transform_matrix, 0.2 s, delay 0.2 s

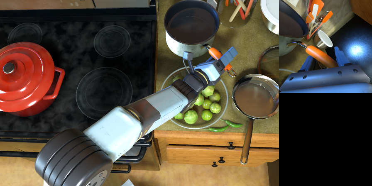R 254 -811 189, 6 -99 -14, -54 -15 83, 60. Camera 21 -343 1091, 34 -17 -92, -66 -74 -10
matrix: 0.843 -0.536 0.057 0.254 -0.029 -0.151 -0.988 -0.811 0.538 0.831 -0.143 0.189; gripper: 0.060

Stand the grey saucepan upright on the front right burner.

matrix: 0.778 -0.626 0.050 0.252 -0.021 -0.105 -0.994 -0.812 0.628 0.772 -0.095 0.197; gripper: 0.021
